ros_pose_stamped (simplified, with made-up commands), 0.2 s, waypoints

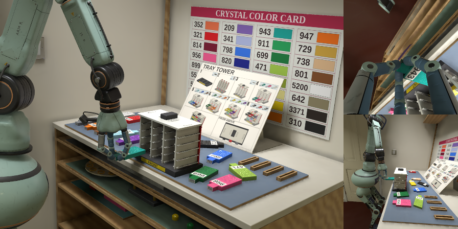R 213 -203 54, 12 1 -99, 99 10 12, 13, tips 0 -9 142, 16 5 145, -18 6 146. Base. Camera -471 -1240 527, 64 73 -26, 76 -65 5
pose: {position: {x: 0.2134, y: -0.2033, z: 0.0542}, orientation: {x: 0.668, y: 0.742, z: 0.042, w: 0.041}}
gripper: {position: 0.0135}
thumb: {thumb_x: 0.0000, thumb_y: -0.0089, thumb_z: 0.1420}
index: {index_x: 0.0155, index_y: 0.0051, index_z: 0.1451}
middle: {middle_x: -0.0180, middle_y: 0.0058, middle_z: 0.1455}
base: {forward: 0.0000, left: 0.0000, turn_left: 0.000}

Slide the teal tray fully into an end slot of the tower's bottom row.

pose: {position: {x: 0.2203, y: -0.2018, z: 0.0502}, orientation: {x: 0.671, y: 0.739, z: 0.042, w: 0.041}}
gripper: {position: 0.0000}
thumb: {thumb_x: 0.0000, thumb_y: -0.0001, thumb_z: 0.1371}
index: {index_x: -0.0113, index_y: -0.0022, index_z: 0.1291}
middle: {middle_x: 0.0101, middle_y: -0.0024, middle_z: 0.1294}
